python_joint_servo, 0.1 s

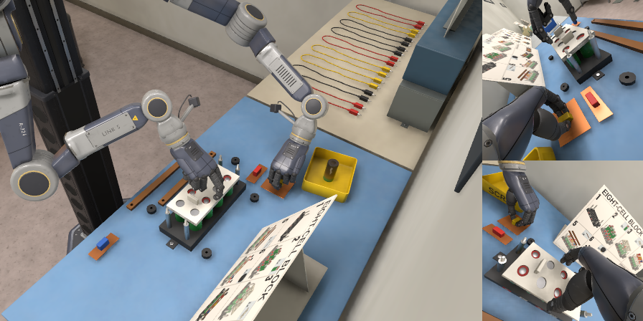R joints 25 22 -77 103 -9 -87 54, 428 -17 109, 0 -3 -100, 100 1 0, 82, tips 15 -3 125, 24 92 126, 6 96 125, -10 40 66, -21 39 60. L joints 30 61 -90 36 112 -66 -97, 554 177 24, 0 0 -100, 2 100 0, 9, tips 15 -34 124, 23 -58 125, 6 -58 125, -10 -42 56, -22 -42 51. Torso joints 721. Base. Camera 830 -519 889, -34 59 -73, 83 55 5
right.servo_j([0.429, 0.385, -1.347, 1.799, -0.162, -1.512, 0.934])
right.gripper.move(0.082)
right.move_thumb(0.015, -0.003, 0.125)
right.move_index(0.024, 0.092, 0.126)
right.move_middle(0.006, 0.096, 0.125)
right.move_ring(-0.010, 0.040, 0.066)
right.move_little(-0.021, 0.039, 0.060)
left.servo_j([0.520, 1.060, -1.569, 0.634, 1.954, -1.154, -1.701])
left.gripper.move(0.009)
left.move_thumb(0.015, -0.034, 0.124)
left.move_index(0.023, -0.058, 0.125)
left.move_middle(0.006, -0.058, 0.125)
left.move_ring(-0.010, -0.042, 0.056)
left.move_little(-0.022, -0.042, 0.051)
torso.move(0.721)
base.move(0.000, 0.000, 0.000)

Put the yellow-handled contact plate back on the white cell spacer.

right.servo_j([0.664, 0.325, -1.447, 1.921, -0.096, -1.473, 0.684])
right.gripper.move(0.063)
right.move_thumb(0.015, 0.007, 0.125)
right.move_index(0.024, 0.081, 0.126)
right.move_middle(0.006, 0.084, 0.125)
right.move_ring(-0.010, 0.040, 0.065)
left.servo_j([0.521, 1.061, -1.570, 0.637, 1.953, -1.153, -1.700])
left.gripper.move(0.000)
left.move_thumb(0.017, -0.056, 0.116)
left.move_index(0.022, -0.049, 0.122)
left.move_middle(0.005, -0.047, 0.120)
left.move_ring(-0.010, -0.043, 0.056)
left.move_little(-0.021, -0.042, 0.051)
